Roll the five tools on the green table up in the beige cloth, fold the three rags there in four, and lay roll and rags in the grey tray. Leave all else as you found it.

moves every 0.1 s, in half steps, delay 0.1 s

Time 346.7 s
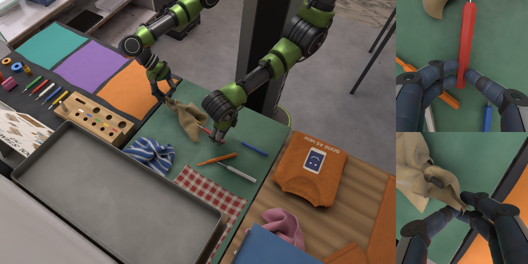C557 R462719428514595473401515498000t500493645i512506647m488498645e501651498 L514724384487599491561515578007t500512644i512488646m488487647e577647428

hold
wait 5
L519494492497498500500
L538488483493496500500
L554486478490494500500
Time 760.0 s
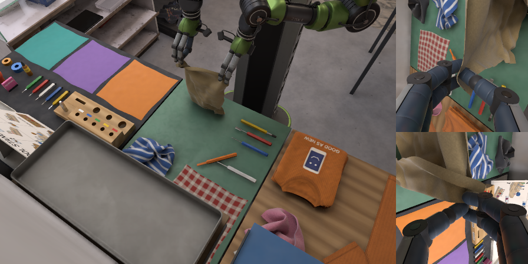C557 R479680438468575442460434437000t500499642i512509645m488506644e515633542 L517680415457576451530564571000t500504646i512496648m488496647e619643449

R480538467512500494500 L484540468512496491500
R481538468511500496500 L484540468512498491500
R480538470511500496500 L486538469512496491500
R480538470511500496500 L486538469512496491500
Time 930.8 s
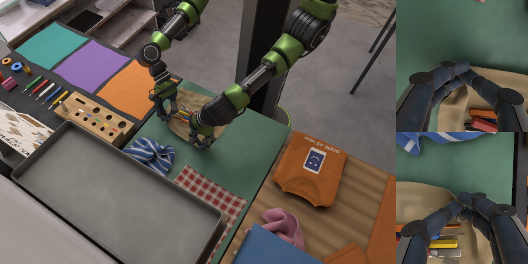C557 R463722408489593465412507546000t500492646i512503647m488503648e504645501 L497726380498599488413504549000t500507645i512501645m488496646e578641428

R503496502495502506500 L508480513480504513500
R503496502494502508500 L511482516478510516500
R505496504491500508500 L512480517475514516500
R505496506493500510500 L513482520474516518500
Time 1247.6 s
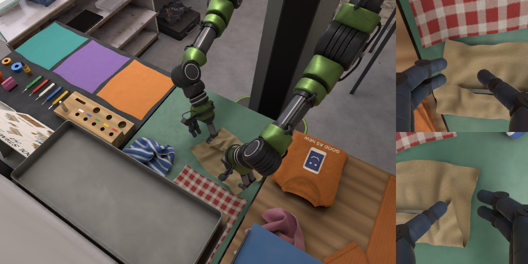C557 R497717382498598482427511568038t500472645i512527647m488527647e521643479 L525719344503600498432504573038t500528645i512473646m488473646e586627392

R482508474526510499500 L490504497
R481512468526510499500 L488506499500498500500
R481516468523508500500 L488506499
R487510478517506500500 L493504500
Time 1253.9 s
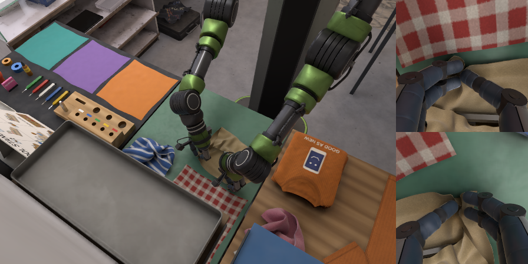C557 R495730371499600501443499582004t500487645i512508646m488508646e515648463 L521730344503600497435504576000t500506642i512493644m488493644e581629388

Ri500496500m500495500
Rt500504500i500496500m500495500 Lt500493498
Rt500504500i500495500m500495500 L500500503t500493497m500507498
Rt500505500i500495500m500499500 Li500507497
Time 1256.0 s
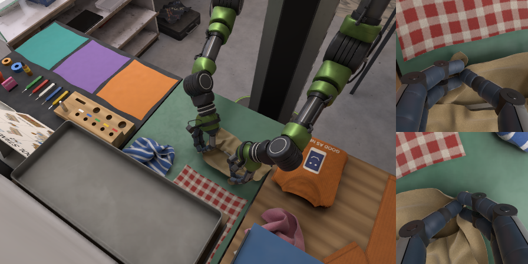C557 R498723375482592465430513570000t500491645i512503646m488502647e523651485 L525722347463592486440487579000t500506643i512494645m488494645e603646408

R505490514477482510500 L512490507492512524500
R506492512480480510500 L512490507493514520500
R506492509483478510500 L511492508492516517500
R504494511484476508500 L512492507494516515500
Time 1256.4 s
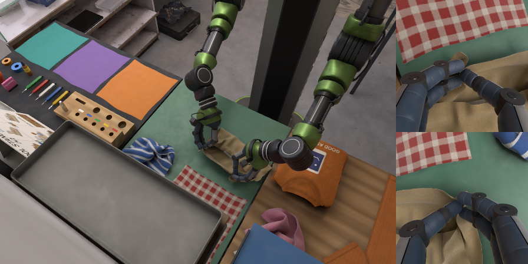C557 R499722376481586452422517560000t500491645i512503646m488502647e526651490 L526721348450586486448484584000t500506643i512494645m488494645e607647410

R504494511485476506500 L510492507494518515500
R506494512487476508500 L511492506494518515500
R504494511487478508500 L511492506494518515500
R504494511486478509500 L511494506494518515500
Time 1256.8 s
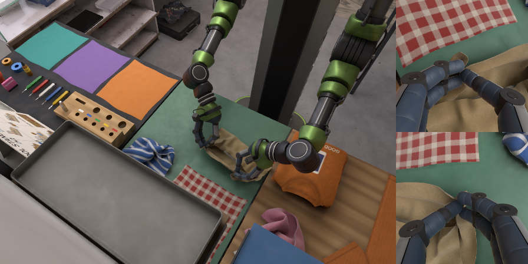C557 R499721377485581443414517548000t500491645i512503646m488502647e526651492 L528719349442581488458483589000t500506643i512494645m488494645e608648411

R503496510488482506500 L508496506494514511500
hold
hold
hold
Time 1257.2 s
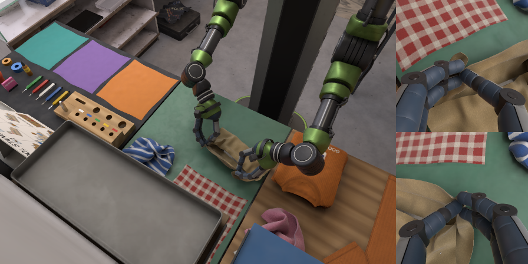C557 R500720379488577437409517538000t500491645i512503646m488502647e527651493 L529719350437577490465484592000t500506643i512494645m488494645e608647410

R502498501499498502500
R502496504496490505500 L503496502498508503500
R502494507492482507500 L506494505494516508500
R503494510491474508500 L508492506490522510500
R506494509491472508500 L510494507490522510500m500508496
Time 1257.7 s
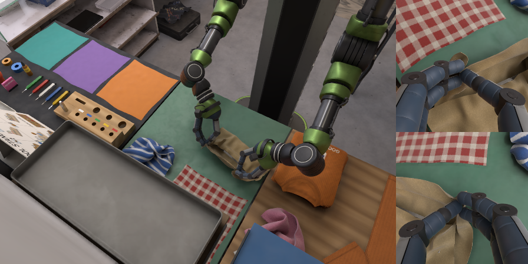C557 R500720379489575435407516534000t500491645i512503646m488502647e527651493 L529718350435576491469484594000t500506643i512494645m488494645e608647409

R506496509491470508500 L510494507491522508500
R506496509493470510500 L512494507491522508500
R503496510492470511500 L511494508491524508500
R504496511492472511500 L510494507490524510500
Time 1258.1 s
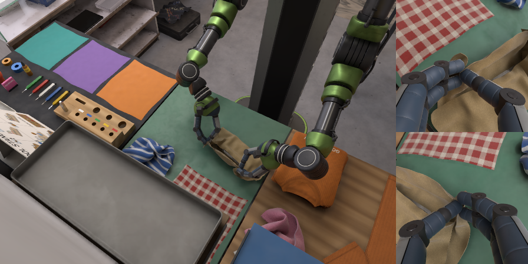C557 R501719380498571430402512514000t500492645i512503646m488502647e527651491 L531717351430571497485489598000t500505643i512494645m488494645e608647407

R504496511492472511500 L508496506488524509500
R506496509492472511500 L510496507488524506500
R506496509492472511500 L510496507488526506500
R506496509493472512500 L510496507488526506500
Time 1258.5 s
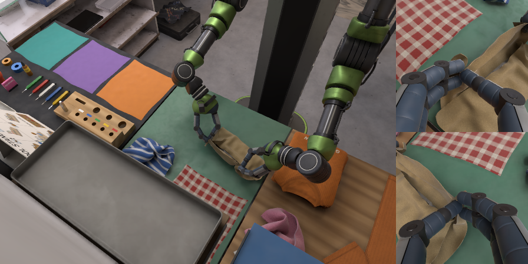C557 R502718382506567426400505497000t500492645i512503646m488502647e526651489 L532717352426568503500496600000t500505643i512494645m488494645e607646405

R506498509493472512500 L510496507487526508500
R504498508493472512500 L510496507487524508500
R506498509493472512500 L511498508488524506500
R504498511493474512500 L508498509488524506500
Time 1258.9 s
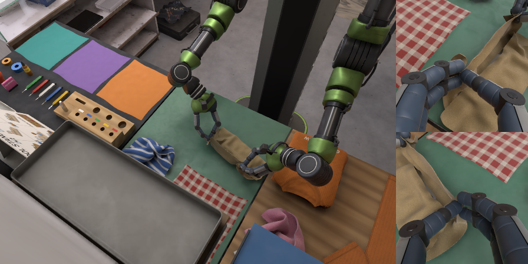C557 R503718383513565425402497480000t500492645i512503646m488502647e525651487 L534716353424565509515504599000t500505643i512494645m488494645e607645403

R506498509494474515500 L510498510485526506500
R506498509494474515500 L508498509484524505500
R506498509492474517500 L508496509484524505500
R507498510492476517500 L508498509484524505500
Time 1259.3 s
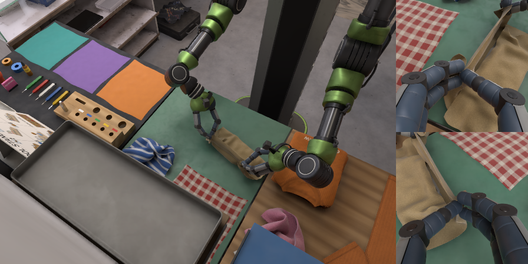C557 R504718384520563425407488465000t500492645i512503646m488502647e524651486 L535716355424563515529513595000t500505643i512495645m488494645e606645402

R507498510492476517500 L510498510482526507500
R507498510492476517500 L511498508482526507500
R506498509494476515500 L511498508482524507500
R506498509494476515500 L508498509484524505500
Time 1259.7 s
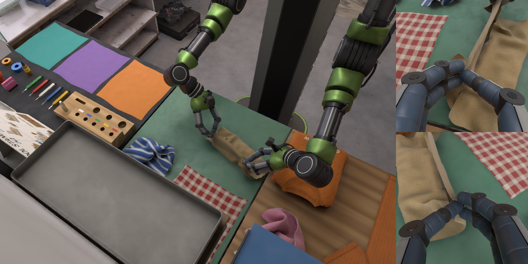C557 R505718386524562425414478454000t500492645i512503646m488502647e524651486 L536716356424562519540523589000t500505643i512495645m488494645e606645402

R506500509494476518500 L508500509484524505500
R507500510495476519500 L508500509482522504500
R507500510494478521500 L511500508479522504500
R507500510494478521500 L510500510479522504500
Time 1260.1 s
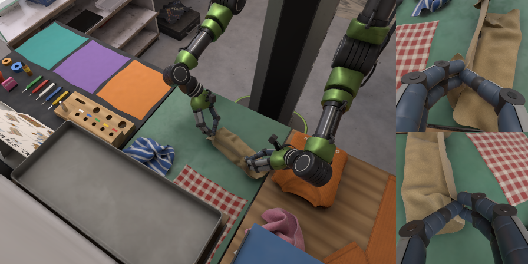C557 R506718387529562427425467442000t500492645i512503646m488502647e524651486 L538716358425562524553534578000t500505643i512495645m488494645e606645404

R507502510494478521500 L510500510479522504500
R508500509497478520500 L508500509479522504500
R507502508497478520500 L508502509479522504500
R507502508495480519500 L508502509480520503500
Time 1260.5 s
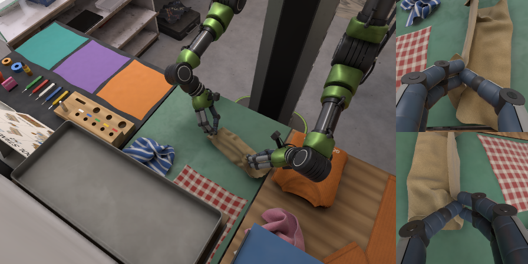C557 R507718389531563429438456434000t500492645i512503647m488502647e524651487 L539716359427563526561545565000t500505643i512494645m488494645e607646407

L508502506486514502500
R502500507498494506500
hold
hold
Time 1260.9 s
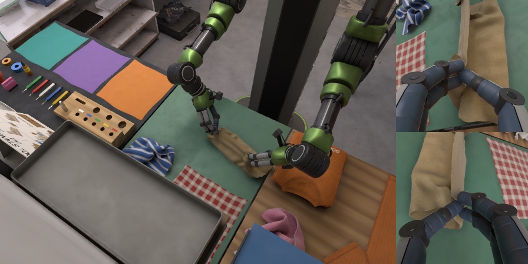C557 R508719389531564430447451431000t500492645i512503647m488502647e525651487 L540717360428564527565550557000t500505643i512494645m488494645e608647408

hold
R502500504498490509500 L503500502492510501500
R505502506495480516500 L506502505485518504500
R506502509493472522500 L507502508478526506500
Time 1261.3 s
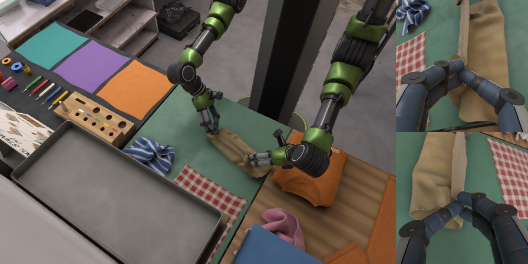C557 R508719390532565431450449430000t500492645i512503647m488502647e525651488 L540717360428564528567552554000t500505643i512494645m488494645e608647409

R506504509492472524500 L508504509475528506500
R506502509492472524500 L507502508475530506500
R506504509492472524500 L508504506475528506500
R504502508492472524500 L506502505477528507500
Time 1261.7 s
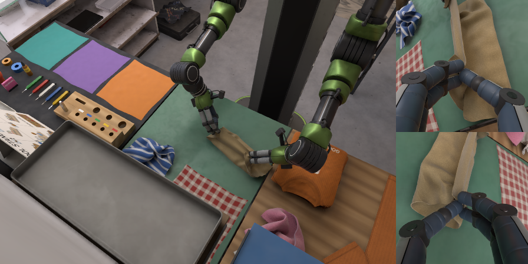C557 R509719391534566433470440426000t500492645i512503647m488502647e525651489 L541718362431565530572560534000t500505643i512494645m488494645e608648412

R504502508490474523500 L508504506477526507500
R504502508490474523500 L506502505477524507500
R504502508490476523500 L506502505478524509500
R502502507490476523500 L506502505477524510500
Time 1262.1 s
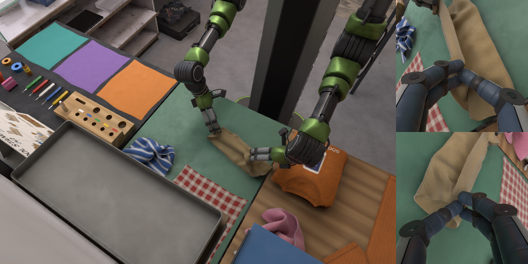C557 R510720391536567435491433426000t500492645i512504647m488502647e526651490 L542719363433567532573567514000t500505643i512494646m488494645e610649415

R502502507489476522500 L508504503477524510500
R504502505489476522500 L505502504477524510500
R505502504489476522500 L504504505477524510500
R503500502489476522500 L504502505477524510500
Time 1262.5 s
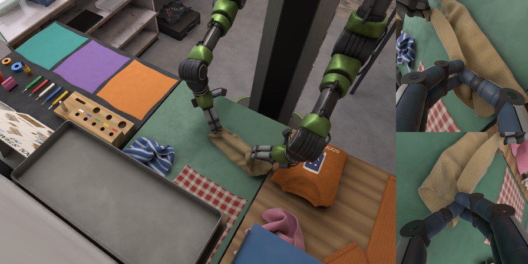C557 R511721392536568436510429431000t500494644i512500645m488502647e527651493 L543719363433567533569572494000t500505643i512494645m488494645e612650418

R504500505489474522500 L504502505478524509500
R504502505490474520500 L504502505478526509500
R504502505490474520500 L502504504478526509500
R503502502490474520500 L502504504480526510500
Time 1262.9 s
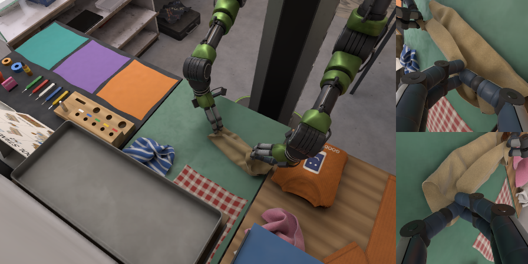C557 R511721393538568437529427438000t500494644i512500645m488502647e527651495 L544720364435568534563573474000t500505643i512494645m488494645e613650421

R503502502490476520500 L503502502480524510500
R503500502492482514500 L503500502485518506500
hold
R500498503
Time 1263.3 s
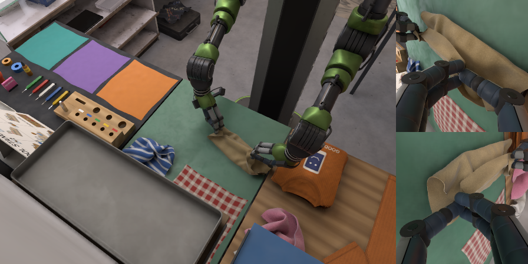C557 R511721393539569439544428447000t500494644i512500645m488502647e528650496 L544721364436568535555573459000t500505643i512494645m488494645e614650423

hold
hold
hold
hold
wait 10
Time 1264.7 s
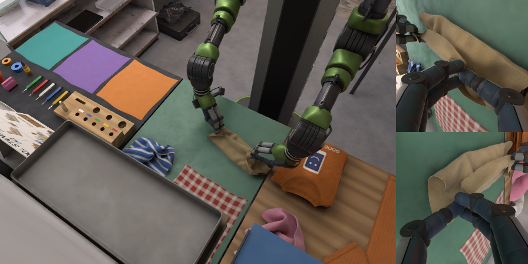C557 R511721393539569439545428448000t500494644i512500645m488502647e528650496 L544721364436568535555573458000t500505643i512495645m488494645e614650423

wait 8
R503500502 L502500504
R505502504502498501500 L504502505500502500500
R505504506502496501500 L507504508501504498500
R505504506503496500500 L507504508
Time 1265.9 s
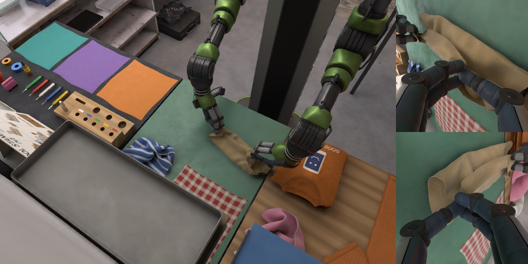C557 R512722393539569439545428447000t500494644i512500645m488502647e528650497 L544721364436568536555573458000t500505643i512495645m488494645e615650423

R505504506501496498500 L507504508501504498500
R504504505501496498500 L505504506501504498500
L504502505
hold
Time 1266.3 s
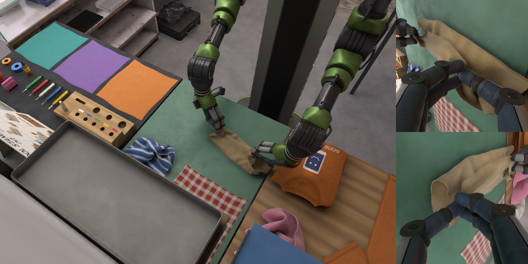C557 R512723394541569441546428448000t500494644i512500645m488502647e528650496 L545722365438569538554572457000t500505643i512495645m488494645e615650423

hold
Rt500512494
hold
R502498501i500492496
Rt500506497i500498498m500494496 L502496501t500496498i500503498m500504498
R503496502t500496500i500509500m500505499 Lt500506501i500495500m500496500
Rt500489502i500516501m500513500 L502494501t500512503i500489501m500490501
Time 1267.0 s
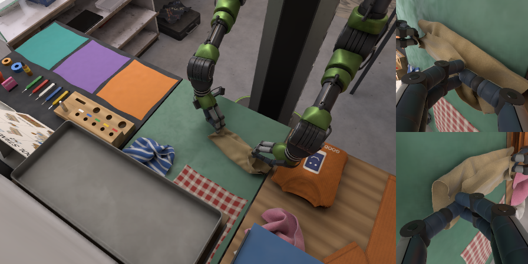C557 R513723394541569441546428448000t500494644i512502645m488504647e528650496 L545722366438569538554572457000t500505642i512494645m488493645e615650423

R502494504t500487502i500515501m500514500 L503494502t500514503i500489501m500489501
Rm500512500 L502494504t500510502
R500494503m500506500 L502494504t500504501i500496501m500496501
Rt500499500m500502500 L500496503
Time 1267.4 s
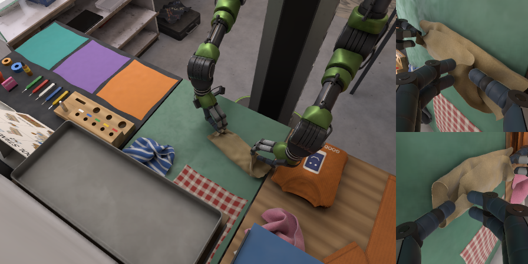C557 R513722395541569441546428448018t500482646i512516646m488517646e528650497 L546721366438569538554572457018t500519645i512483646m488483646e615650424

hold
hold
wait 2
R495498506 L508498496
R489496512 L513494490
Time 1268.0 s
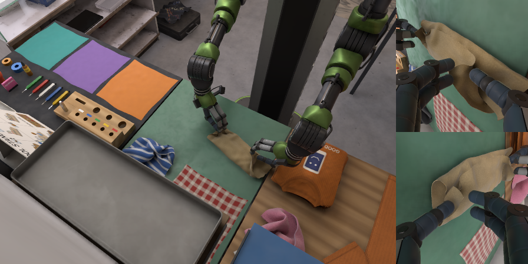C557 R513722395541569441546428448018t500482646i512517646m488518646e528650497 L545721366438569538554572457019t500518646i512482647m488482647e615650424

R484492518 L518492486
R484492518 L518492486
R485490516 L518492486
R488490513502500501500 L515490486
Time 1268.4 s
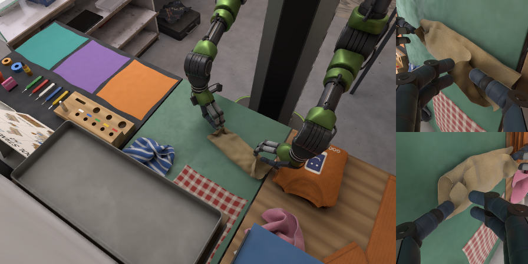C557 R510721397541569441546428448018t500482646i512517646m488518646e529650498 L549720363438569538554572457018t500518646i512482647m488482647e615650423

R489488512507506498500 L512488487502494494500
R489488512512514494500 L511488488507486488500
R490486510516520492500 L508486489509480482500
R492484511519520492500 L507484490512480481500
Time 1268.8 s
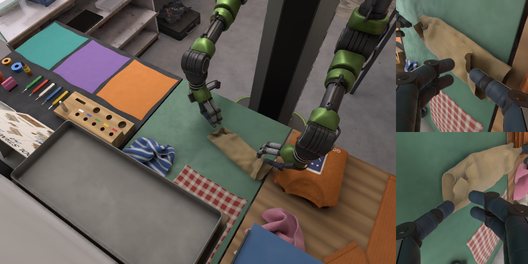C557 R508719399539572442541430441018t500482646i512517646m488518646e529650498 L551718361440571536561570463018t500518646i512482647m488482647e614650421

R493482510519520492500 L507484490509480482500
R494482508520520490500 L507482490510480483500
R494482508520522490500 L507482490509478482500
R495482506517520490500 L504482491510480483500
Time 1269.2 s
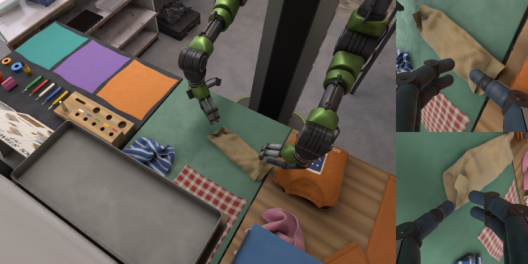C557 R506716401536576446529436429018t500482646i512517646m488518646e528651495 L552715359443575533572565476018t500518646i512482647m488482647e613650419

R496486505512514494500 L504488495507486488500
L501492498
hold
hold
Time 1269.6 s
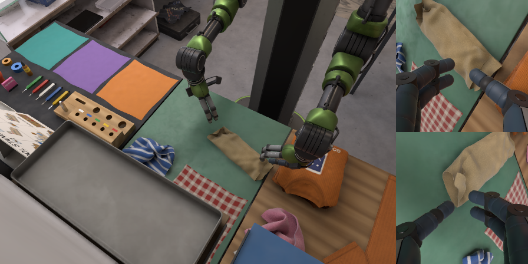C557 R505714401535578448522439424018t500482646i512517646m488518646e528651494 L552713358446577532577561482018t500518646i512482647m488482647e612649417

hold
R506510499493492502500t500496500i500505500m500504500 L500500497498506503500t500504500i500497500m500497500
R509518494486484505500t500492500i500508500m500508500 L500502493497510508500t500508500i500493500m500493500
R512526494481478505500m500507500 L500502490494514511500i500493500m500493500
R513524492481476505500 L502504491495516514500
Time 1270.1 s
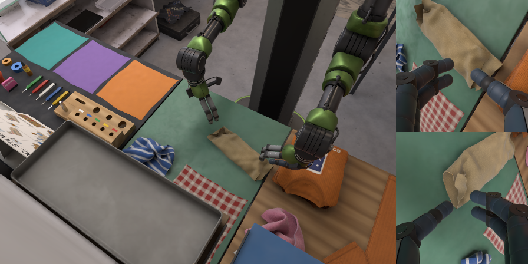C557 R506716400537576447527436428028t500477646i512522646m488522646e528651495 L552714357445576533575563479027t500523646i512479647m488479647e612649417

R512524494480476507500 L502504494493516512500
R513520492480478507500 L504504495494516511500
R513520492485486504500 L504504498497510508500
R514518491 L506506499
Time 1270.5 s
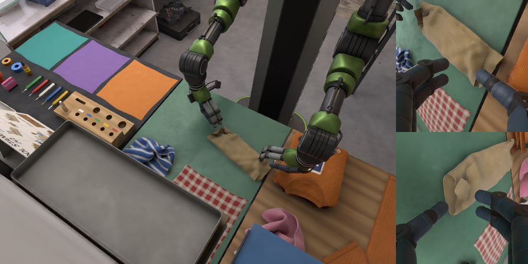C557 R509720399542571443539430441034t500474646i512525647m488525646e529650496 L552714356443574536567567470033t500526646i512475647m488475647e612649416

R514516491497498500500 L506508499
R513514490 L507510500
R513510490 L507510500
R513508490 L506508502
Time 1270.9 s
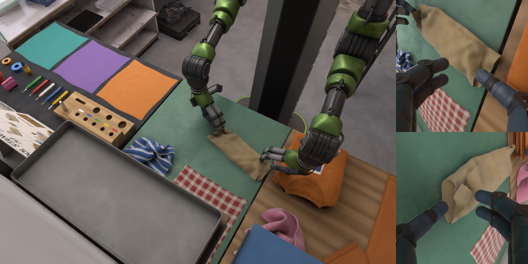C557 R511723397543570443540428443034t500474646i512525647m488525646e528651495 L553716355442573537566568469034t500526646i512475647m488475647e612649416

R513504490 L503506502
R511502488 L503506502
R511500488 L503506502
R513498490 L502506504
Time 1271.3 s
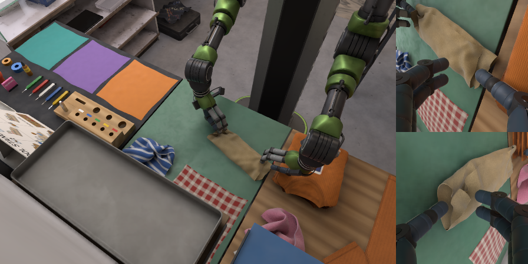C557 R513724395543570443540428443034t500474646i512525647m488525646e527651494 L554717355442573537566568469033t500525645i512475647m488475647e612649416

R513498490 L502506504
R513496490 Lt500502500
L502504504t500503500
R505498496
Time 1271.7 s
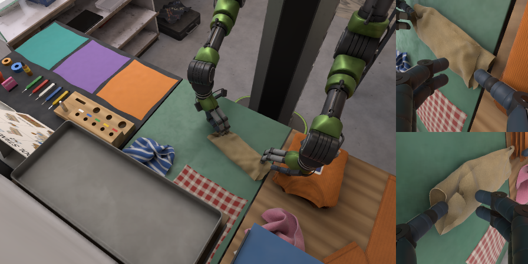C557 R515724393543570443540429443034t500474646i512525647m488525646e526651493 L554718355443573537567568469031t500524645i512475647m488475647e612649416

Lt500504501
Lt500504501
Lt500504501
Rt500504500i500496500m500496500 Lt500504501
R499500502t500505500i500495500m500495500 Lt500504501
R498500503t500505500
